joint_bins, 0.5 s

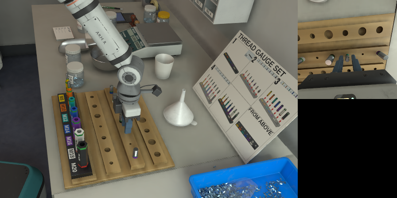R joints 2 52 91 0 37 -24, 651 -23 57, 0 0 -100, 37 -93 0, 26. Torso joints 518. Base. Camera 694 -756 782, 2 77 -63, 99 6 10

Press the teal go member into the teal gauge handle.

128 129 128 128 127 128 0 128 128 128 128
